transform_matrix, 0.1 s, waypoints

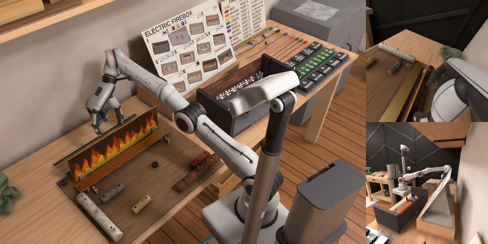R 645 338 155, -27 -6 -96, -19 98 -1, 51, tips 22 17 176, 21 116 178, 9 62 106, -14 57 94, -30 56 85. Base. Camera -438 666 1199, 61 -40 -68, -54 -84 0
matrix: -0.943 -0.192 -0.273 0.645 -0.182 0.981 -0.064 0.338 0.280 -0.011 -0.960 0.155; gripper: 0.051; thumb: 0.022 0.017 0.176; index: 0.021 0.116 0.178; middle: 0.009 0.062 0.106; ring: -0.014 0.057 0.094; little: -0.030 0.056 0.085
base: 0.000 0.000 0.000

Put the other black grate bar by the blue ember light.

matrix: -0.950 -0.147 -0.276 0.645 -0.141 0.989 -0.043 0.340 0.279 -0.002 -0.960 0.137
